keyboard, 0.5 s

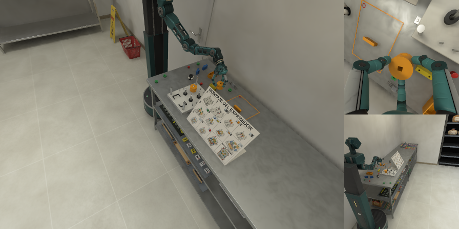R 407 870 989, 16 94 -30, -44 34 83, 52, tips 0 -36 152, 30 17 152, -29 17 152. Base. Camera 1005, 3 79 61, 100 -3 0

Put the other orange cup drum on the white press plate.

> a98 r19 s26 e11 x15
